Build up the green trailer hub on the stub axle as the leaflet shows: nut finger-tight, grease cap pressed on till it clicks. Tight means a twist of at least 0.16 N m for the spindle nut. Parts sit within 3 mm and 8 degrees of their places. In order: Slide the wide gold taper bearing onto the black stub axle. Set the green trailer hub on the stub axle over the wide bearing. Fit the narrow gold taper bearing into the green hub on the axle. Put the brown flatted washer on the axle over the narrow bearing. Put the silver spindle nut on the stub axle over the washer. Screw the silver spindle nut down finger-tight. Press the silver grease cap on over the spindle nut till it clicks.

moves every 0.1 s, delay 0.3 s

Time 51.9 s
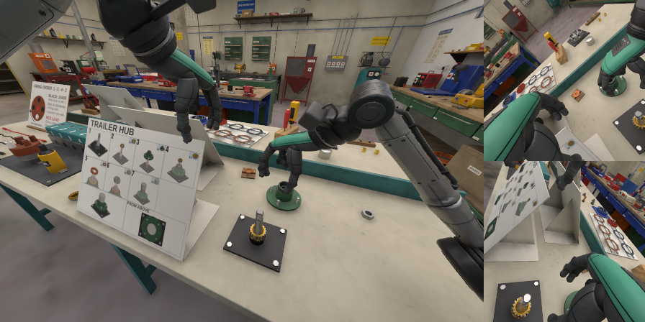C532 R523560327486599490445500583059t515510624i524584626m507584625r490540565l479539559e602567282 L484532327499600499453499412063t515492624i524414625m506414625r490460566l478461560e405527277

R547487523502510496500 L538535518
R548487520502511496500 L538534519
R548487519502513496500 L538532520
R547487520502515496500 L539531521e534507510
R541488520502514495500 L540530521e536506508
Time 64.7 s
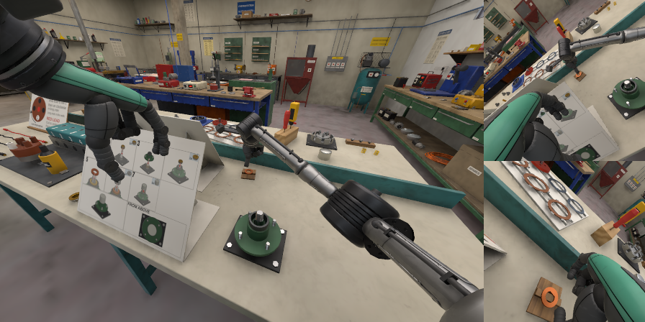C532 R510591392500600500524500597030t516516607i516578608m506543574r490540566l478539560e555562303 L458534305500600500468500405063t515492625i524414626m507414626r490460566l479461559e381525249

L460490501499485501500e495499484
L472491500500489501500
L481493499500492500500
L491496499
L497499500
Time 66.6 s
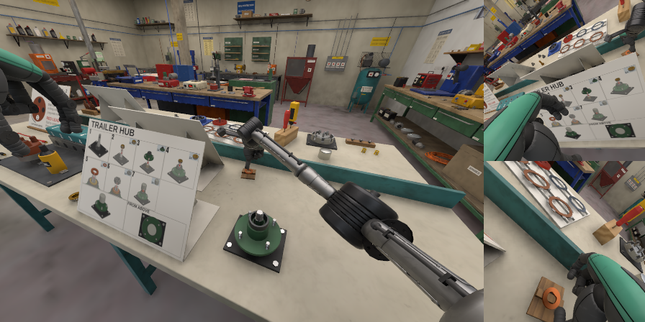C532 R510596394500600500524500597030t516516607i516578608m506543574r490540566l478539560e555563302 L428526308501600500506499400063t515492625i524414626m507414626r490460566l479461559e376526236

R500511499 L500500500
R500505500
hold
hold
hold
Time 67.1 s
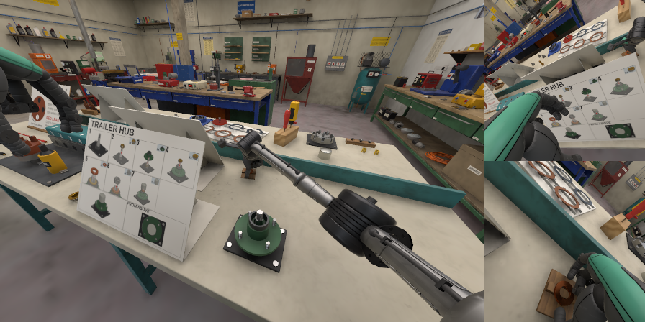C532 R510606393500600500524500597030t516516607i516578608m506543574r490540566l478539560e555566301 L428526308501600500506499400063t515492625i524414626m507414626r490460566l479461559e376526236

hold
Rt500502500i500497500
Rt500505500i500495500
Rt501505500
Rt501505500i501495500
Ri501495500
Ri500495500
Rt500497500i500499500
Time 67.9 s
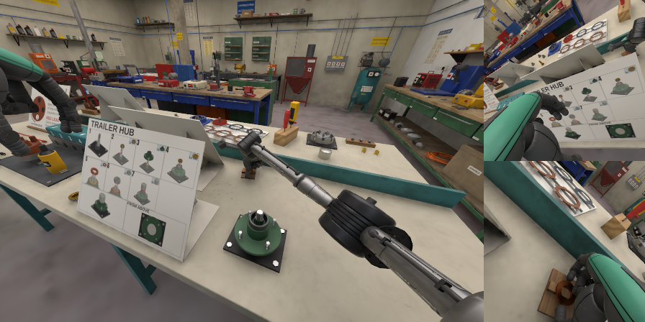C532 R510607393500600500524500597024t516520607i516574608m506543574r490540566l478539560e555566301 L428526308501600499506499400063t515492625i524414626m507414626r490460566l479461559e376526236

Rt500500499i500498499m500500499r500500499l500500499
Rt500504498i501496498m500500497r500500497l501500497
hold
Rt500505499i501494499m500500497r500500497
Rm500500497r500500497l501500497
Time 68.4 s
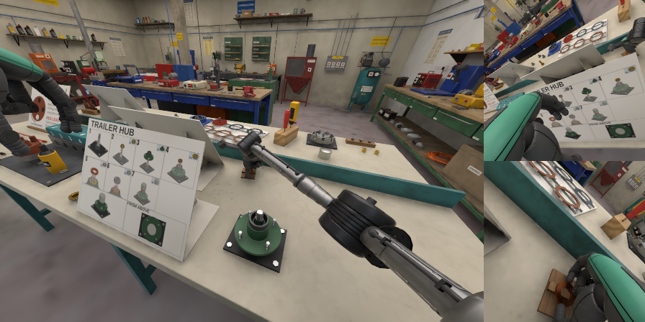C532 R510607393500600500524500597022t517520607i517570608m506543574r490540566l478539560e555566301 L428526308501600499506499400063t515492625i524414626m507414626r490460566l479461559e376526236

Rm500500497
Rt501505499i501494498m500500497r500500497
Rm500500497r500500497l500500498
R500499500 L499500501t500498500i500502500m500503500
R500493500m500500497r500501497l500500498 L493504505t500496500i500504500m500505500
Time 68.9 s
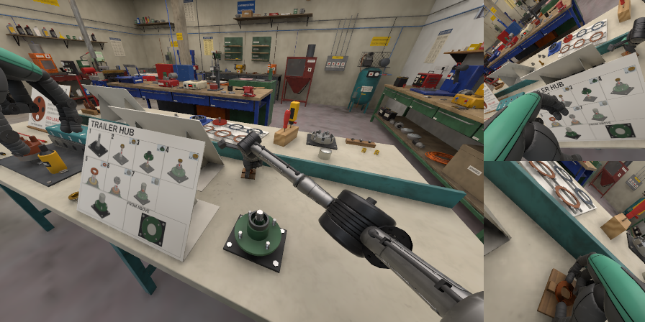C532 R510607393500600500524500597019t517523607i517569608m506544569r490540561l479539555e555566301 L428526308501600499506499400063t515492625i524414626m507414626r490460566l479461559e376526236

R501486500 L484508510501500501500m500505500
R503478497500498501500 L474515516t500496500i500504500m500504500
R508473492500496501500t500504498m500501498r500501499l500501499 L468520521t500497500i500502500
R517470483500491500500 L463525524500499500500t500487498i500506499m500507498r500500498l500500498
R524470475500486500500 L461528525t500499500i500501500m500501500r500500501l500500501
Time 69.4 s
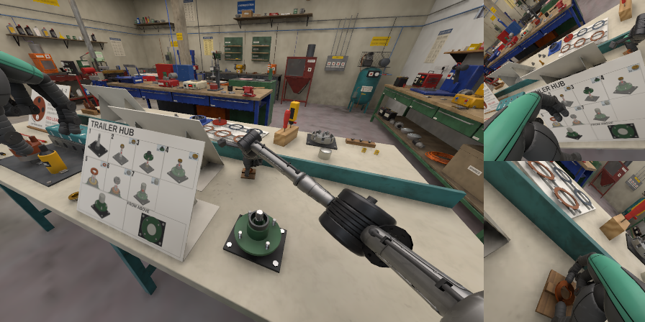C532 R510604393500600500524500597019t517523607i517569608m506544565r490540558l479539553e555566301 L425528310500600500506500400057t515489625i524417626m507418626r490460566l479461559e376527235

R531470468499482500500r499501499l500501499 L459529524m500499500r500500501l500500501
R534471463499481500500e555501484 L458529523501499501500r500500501
R535472461499480500500 L456528522t500502500
R535474459499480500500r500502500l500501500 L455527522
R536475459499480500500 L455526522500499500500
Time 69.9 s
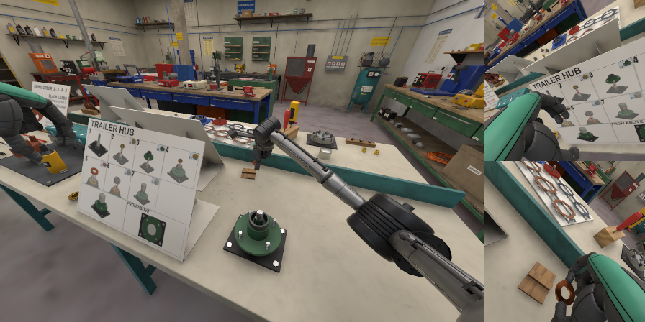C532 R521588382500600500503500600019t517523606i517569608m506545563r490542556l478541551e578567297 L404542323500600500507500400049t515485624i524421626m507421625r490460566l478461560e374534230

R536476458499480500500 L456526522e500502503
R537478459499480500500 L458527523
R538480459499480500500 L459528525
R540482460499480501500 L462532527501501501500
R542483461498481501500 L465534528
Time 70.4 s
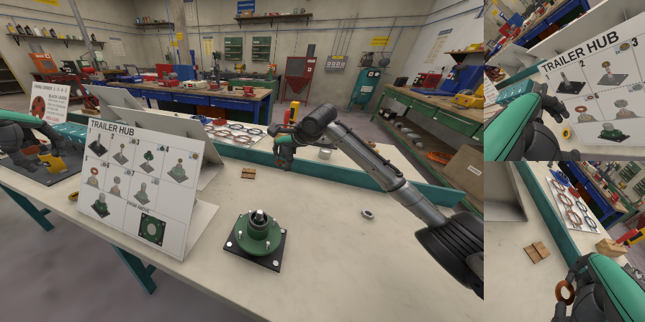C532 R537577364500600501472499596019t517523606i517569608m506545563r490543556l478542551e598566286 L384555333500600499508499400051t515486624i524420626m507420625r490460566l478461560e374536230

R542487465498481500500 L470537529501502501500
R540490469499482500500e531466454 L474538528501502500500
R534494476499486501500e525461457 L481533523
R527495481499489500500e520447460 L487526516501501501500
R523497484499490500500e512432461 L492523511501501501500
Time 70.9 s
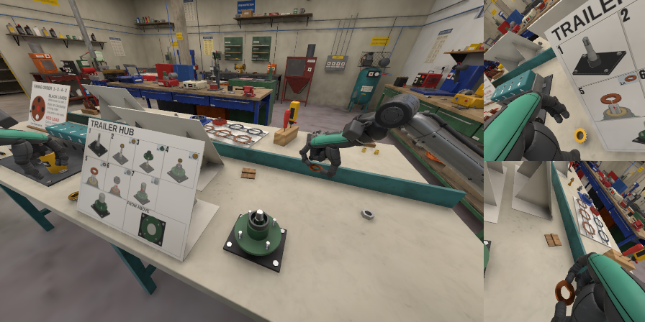C532 R557568344500600500442500582019t517523606i517569608m506545563r490543556l478542551e618557266 L365571347500600500506500400051t515486624i524420626m507420625r490460566l478461560e376539240

R523497484500490500500e504434464 L495520508
R522497484500491501500e499453470 L497515505
R519498485500492501500 L499508503
R515499488500493500500
R509500493500496500500
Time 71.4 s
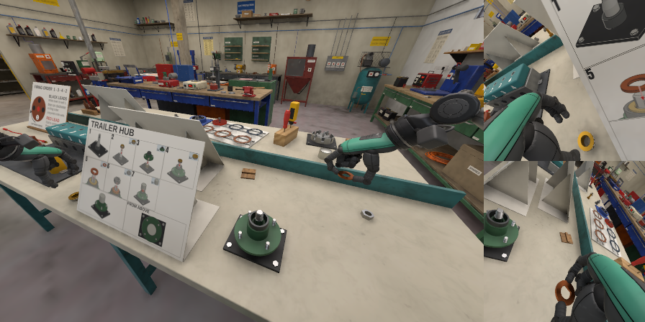C532 R570566334501600499426501567019t517523606i517569608m506545563r490543556l478542551e626529246 L358586355500600500504500400051t515486624i524420626m507420625r490460566l478461560e380543249

hold
hold
L500501499
L500509499
L500519498
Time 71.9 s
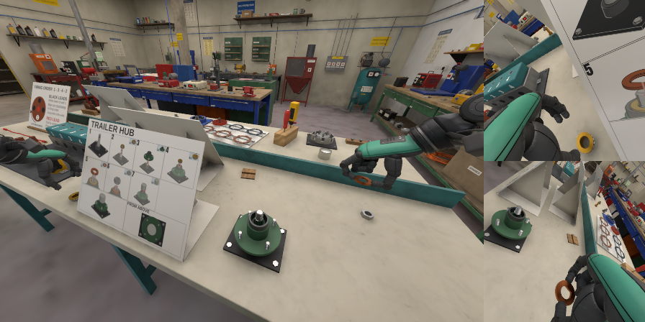C532 R576566329500600500420500560019t517523606i517569608m506545563r490543556l478542551e626522238 L358588356500600500504500400051t515486624i524420626m507420625r490460566l478461560e380544250

L500525498
Rt499503499i501493497 L500526499
L500524500500500499500
L500520500
L500515500
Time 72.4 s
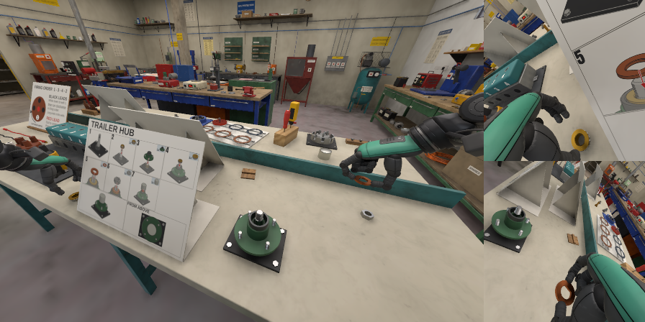C532 R576566329500600500420500560019t517523606i517569608m506545563r490543556l478542551e626522239 L358595355500600500504500400051t515486624i524420626m507420625r490460566l478461560e380546249

L500510500
L500506499
hold
hold
hold
